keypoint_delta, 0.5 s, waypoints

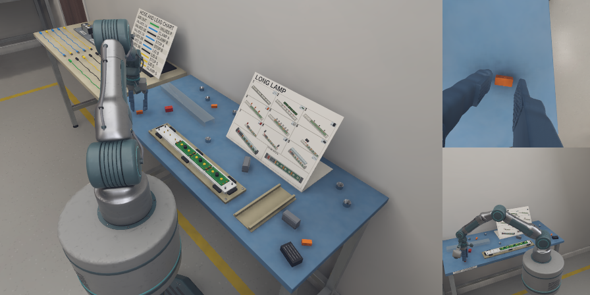R -403 818 1276, -10 99 -3, -98 -11 -18, 39. Base. Camera 853, 1 64 77, 100 -1 0

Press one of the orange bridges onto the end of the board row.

R503521502499500503502500492 B500500500
